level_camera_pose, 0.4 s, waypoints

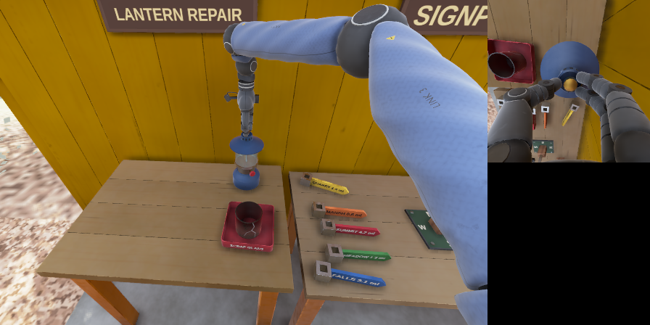R 10 486 825, 0 100 0, 7 0 100, 25, tips 0 -24 177, 15 23 178, -15 24 178. Camera 800, 0 63 78, 100 0 0
R502621456500600500507500600025t500500500i500500500m500500500

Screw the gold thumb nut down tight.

R503621457501600500428500570032t500496500i500504500m500503500
